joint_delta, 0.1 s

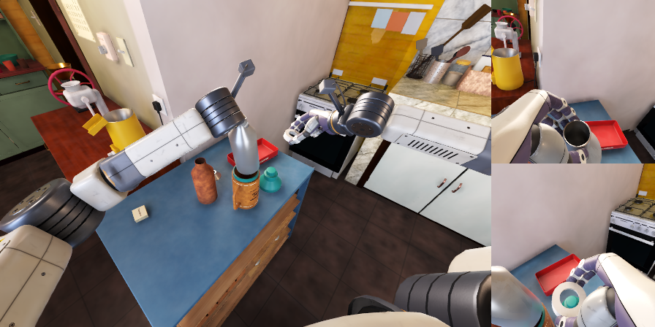R joints 106 89 -102 123 62 -49 94, 535 -346 1132, 36 53 -77, 82 -57 0, 44, tips 16 16 125, 24 75 125, 6 76 125, -10 43 56, -22 42 51. L joints 78 -2 -69 89 25 -84 120, 605 -193 1175, 32 -64 -69, -90 -43 -2, 35, tips 15 -22 124, 21 -71 125, 3 -71 125, -12 -65 121, -28 -67 109. Torso joints 753. Base. Head -21 43. Camera 128 -30 1470, 68 -26 -68, -36 -93 0

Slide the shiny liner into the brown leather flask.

R500500500501500500500485t502527494i498486497m501487496r500500500l501499501 L493503498501495505501485t501475493i499516496m500507498r500502499l500500500 B500500500 E500500
